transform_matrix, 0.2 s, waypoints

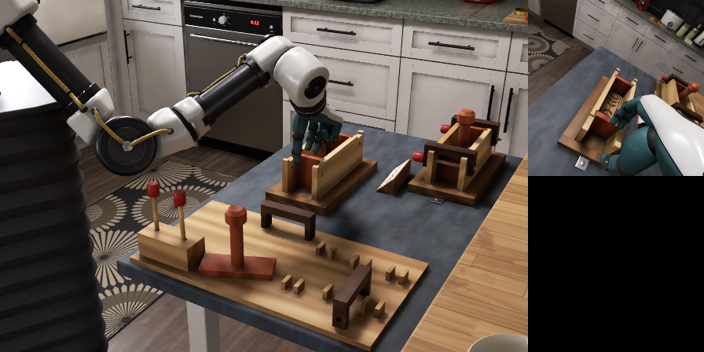R 537 -280 124, -8 16 -98, 87 49 1, 45, tips 15 17 125, 23 76 126, 7 77 125, -10 40 66, -21 39 60. Base. Camera -92 -1276 638, 43 79 -43, 88 -48 -1
matrix: -0.483 0.872 -0.082 0.537 0.857 0.490 0.159 -0.280 0.178 0.007 -0.984 0.124; gripper: 0.045; thumb: 0.015 0.017 0.125; index: 0.023 0.076 0.126; middle: 0.007 0.077 0.125; ring: -0.010 0.040 0.066; little: -0.021 0.039 0.060
base: 0.000 0.000 0.000

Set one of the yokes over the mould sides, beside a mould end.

matrix: -0.495 0.867 -0.045 0.489 0.864 0.497 0.080 -0.324 0.092 0.000 -0.996 0.116; index: 0.023 0.077 0.126
